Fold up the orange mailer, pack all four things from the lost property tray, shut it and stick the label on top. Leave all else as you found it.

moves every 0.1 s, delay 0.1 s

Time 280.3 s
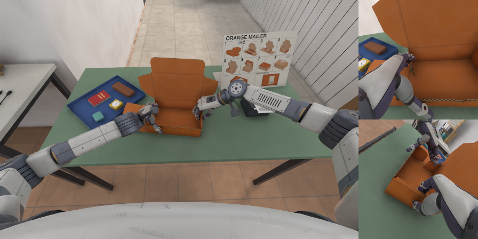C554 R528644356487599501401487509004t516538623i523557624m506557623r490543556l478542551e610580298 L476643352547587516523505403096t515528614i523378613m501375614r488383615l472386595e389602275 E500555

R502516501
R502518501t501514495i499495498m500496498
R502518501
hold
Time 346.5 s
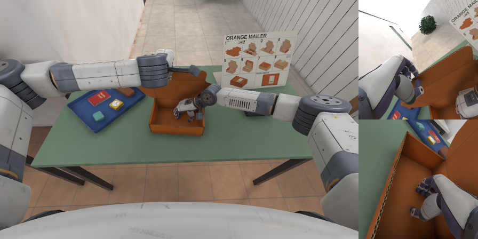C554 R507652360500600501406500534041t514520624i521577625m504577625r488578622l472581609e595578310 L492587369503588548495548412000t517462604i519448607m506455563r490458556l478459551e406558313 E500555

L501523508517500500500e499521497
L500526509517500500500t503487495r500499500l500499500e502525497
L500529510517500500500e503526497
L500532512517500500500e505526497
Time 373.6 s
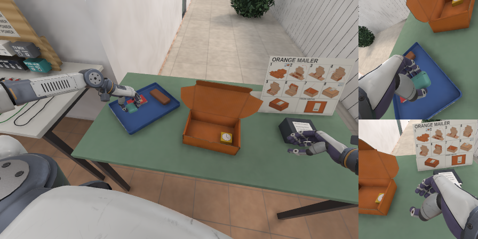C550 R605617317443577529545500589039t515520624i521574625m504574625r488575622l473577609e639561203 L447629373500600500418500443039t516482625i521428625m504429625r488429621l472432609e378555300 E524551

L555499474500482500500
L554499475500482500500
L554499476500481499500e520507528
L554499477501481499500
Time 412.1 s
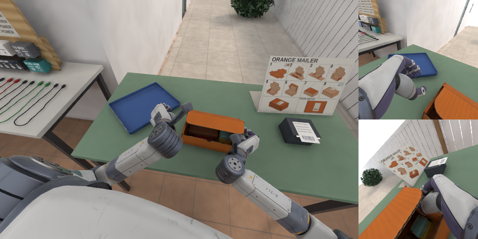C550 R566625340500537593599490504000t515539624i519553626m504552625r488549621l473549609e601618240 L494609348538575554569516429034t515477625i521429626m504429626r488428621l473426609e433630285 E524551

L500497505483506503500e536504506
L500496505483506504500i500499500e548505502
L501496506483506504500e573507487
L501497505485507502500t500501500m500499500r500499500l500499500e580505479
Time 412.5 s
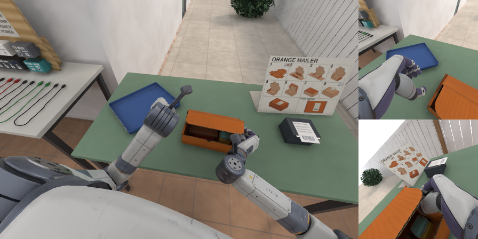C550 R566625340500537593599490504000t515539624i519553626m504551625r488549621l473549609e601618240 L494608349538587532563501422035t515478625i521428626m504428626r488428621l473425609e452632285 E524551

L500498503490510499500e547501488
L498498504495512496500t500502500i500499500m500499500r500499500l500499500e506499502
L496497505498513494500t500501500e482499511
L497497505499513493500t500501500i500499500m500499500r500499500l500499500e477499512
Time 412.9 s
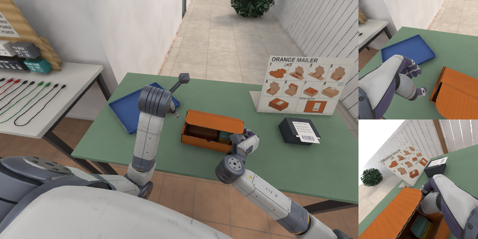C550 R566625340500537593599491504000t515538624i519552626m504551625r488549621l473549609e601618240 L494608350543589516551490415037t515479625i521427626m504427626r487427621l473424609e461632284 E524551

L499497505499514493500e476498512
L500496505500514495500t500503500i500498500m500497500r500497500l500498500e474497512
L499493507503513497500r500498500l500498500e471495513
L499491508506512499500t500504500i500496500m500497500r500497500l500496500e471494513
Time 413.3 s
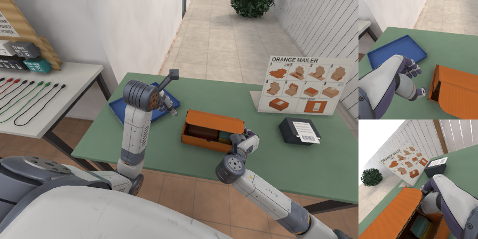C550 R566625340500537593599491504000t515538624i519552626m504551625r488549621l473549609e601618240 L494606351552585506534486407041t515481625i521426626m504425626r487424621l473423609e451631289 E524551

L501490509507511501500l500497500e479494513
L505491507505511504500t500504500i500496500m500496500r500496500l500496500e490492515
L511492502501511508500
L517494497499512511500t501505500i500495500m500494500r500494500l500496500
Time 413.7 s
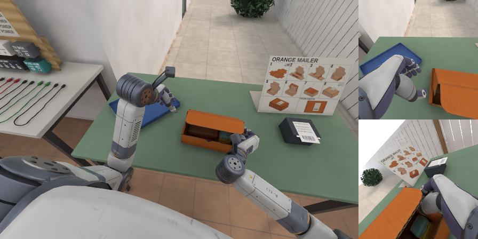C550 R566625340500537593599490504000t515538624i519552626m504551625r488549621l473549609e601618240 L495602354550586504519494402049t514485625i521421626m504421626r487421621l473418609e446628295 E524551

L522494493498512511500l500496500e500484530
L524495491499511511500t500506500i500494500m500494500r500494500e482474539
L524496491499511512500e469463547
L524497491498511512500t500506500i500494500m500495500r500495500l500495499e470455549
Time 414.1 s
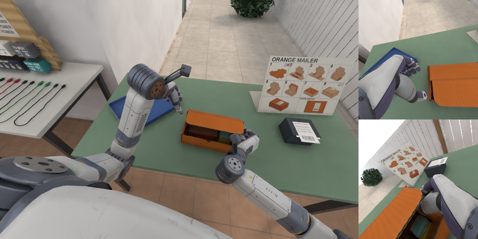C550 R566625340500537593599491504000t515538624i519552626m504551625r488549621l473549609e601618240 L503600351537593496505494400061t515491625i522415626m504415626r487414621l473414609e441619309 E524551

L524497491498511512500e481453546
L524497490498511512500t500506500i499495500m500495500r500495500l500494498e493455541
L524497489498511512500r500496500l500496499e502457536
L525496490498511511500t500506500i500495500m500494500r500494500l500495498e509458532
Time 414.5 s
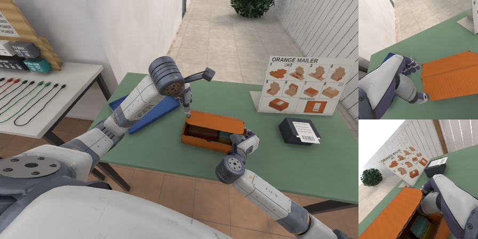C550 R566625340500537593599490504000t515538624i519552626m504551625r488549621l473549609e601618240 L512599347519598490492491401073t515497625i521409626m504409626r487409621l473408608e437601325 E524551

L525496490498511511500e515460528
L525497490498511511500t500504500i500495500m500495500r500495500l500497499e520465523
L526499490499509510500e524470518
L529503490499507508500e527477513
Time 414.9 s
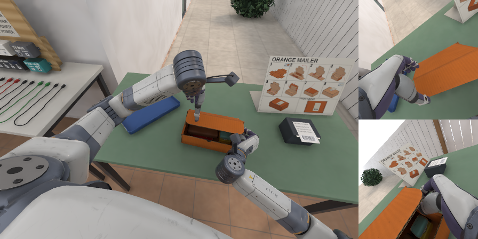C550 R566625340500537593599490504000t515538624i519552626m504551625r488549621l473549609e601618240 L521598343502599486479487403085t515503625i521403626m504403626r487403622l473405607e444588335 E524551

L532509490e525479510
L532514491e521482508
L526516494e514485506
L518518496e508489504
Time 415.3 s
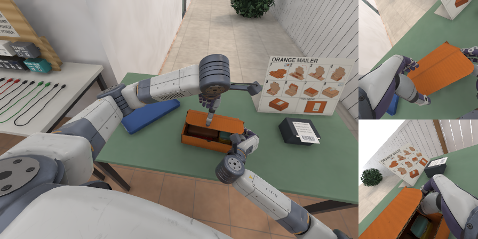C550 R566625340500537593599491504000t515538624i519552626m504551625r488549621l473549609e601618240 L532602339496599485476485404086t515504625i521402626m504402626r487402622l473403606e452580338 E524551

L509519499e499491503
L503517500e495491503
L499510500
hold
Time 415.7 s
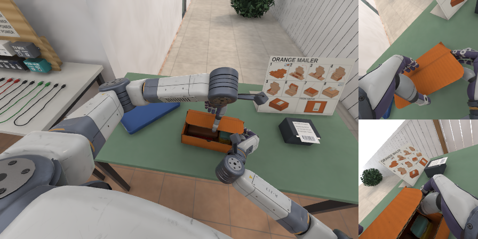C550 R566625340500537593599491504000t515538624i519552626m504551625r488549621l473549609e601618240 L536609339496599485476485404086t515504625i521402626m504402626r487402622l473403606e452577339 E524551

hold
hold
R498506500500499499500 L499504499502501499500t500501500l499498499
R497509499501498498500 L497508497505501499500
R496512498502498498500 L495512495506500499500
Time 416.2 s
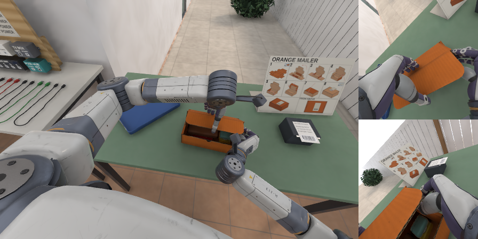C550 R566625340500536593599490504000t515538624i519552626m504551625r488549621l473549609e601618239 L535610338497599487475487404087t515504625i521402626m504402626r487402622l473403606e451578339 E524551

R495512499502498499500 L495512495506500499500t500501500i500499500m500499500r500499500l500497499
R496510499 L495512495506500498500
L496510495506500498500
L497507497m500500499
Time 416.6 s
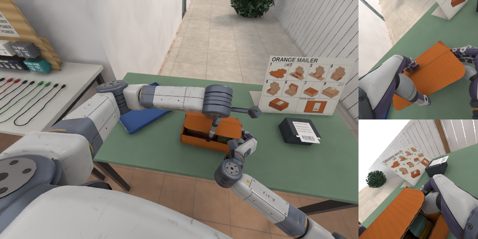C550 R565628339498532595599488506000t515538624i518552626m504551625r488549621l473549609e601619238 L533614336499600496475496403089t515505625i521401626m504401626r487401622l472401605e449580338 E524551

Lm500500499
Li500501500
hold
Li500501499
Rt500509497i501490496m500499499
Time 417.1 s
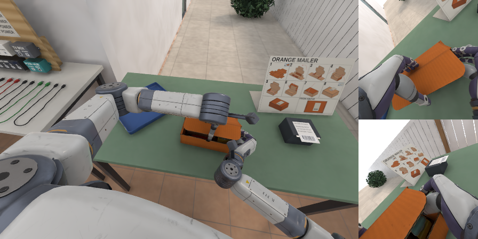C550 R565628339498533594599488506000t514538624i518552626m504551625r488549621l473549609e600619238 L533615336500600498475498403090t515506625i521400625m504401625r487401622l472401605e448581338 E524551

Rt500499500i500499500m500499500 Li500502500
Rt500498500i499502500m500502500r500502500l500502500 Lm500501501
Rt500496500i499504500m500505500r500505500l501502499 L500501500500500500500
Rt500490500i499514499m500511500r500514501l499514500
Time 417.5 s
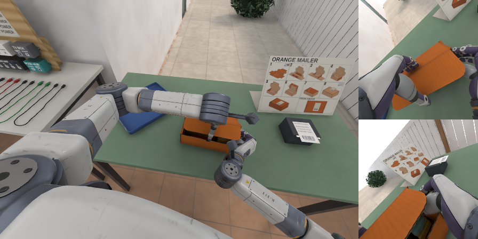C550 R564629339498533594599488506002t514536624i518554626m504552625r488550620l474550609e601619238 L533615336500600498475498403090t515506625i521401625m504401625r487401622l472401605e448581338 E524551

Ri501515498m500511500r500512501l498517501
R500501501500500499500t500496500i502511498m500508501r500509501l499509500
Ri503503499r500504500l500506500 Li500501501
R500498494i502498500l500503500
